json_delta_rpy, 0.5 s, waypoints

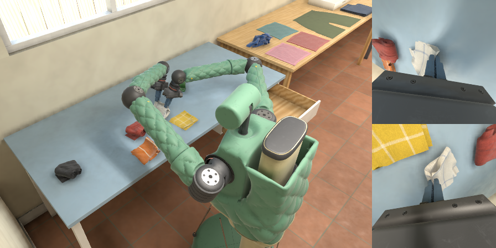R 696 -196 864, 18 39 -90, 12 90 41, 2. L 788 -209 863, -9 42 -90, -12 -90 -41, 2. Base. Camera -353 895 2031, 48 -58 -66, -78 -63 -1

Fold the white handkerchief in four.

{"right": {"position": {"x": -5.3, "y": -37.4, "z": -24.1}, "rotation": {"roll": 11.0, "pitch": -1.3, "yaw": -0.1}, "grip": 0.00}, "left": {"position": {"x": -4.7, "y": -37.4, "z": -24.5}, "rotation": {"roll": 10.9, "pitch": -1.3, "yaw": -0.1}, "grip": 0.00}, "base": {"forward": 0.0, "left": 0.1, "turn_left": 0.0}}
